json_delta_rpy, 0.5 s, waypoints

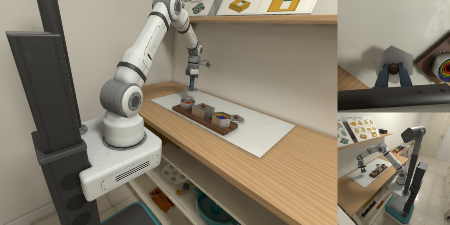R 626 197 103, 0 0 -100, -63 -78 0, 20. Base. Camera -187 -531 433, 59 68 -43, 77 -64 4

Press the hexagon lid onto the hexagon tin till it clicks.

{"arm": {"position": {"x": -70.9, "y": -185.1, "z": 17.7}, "rotation": {"roll": -0.1, "pitch": 0.6, "yaw": 5.9}, "grip": 0.00}}
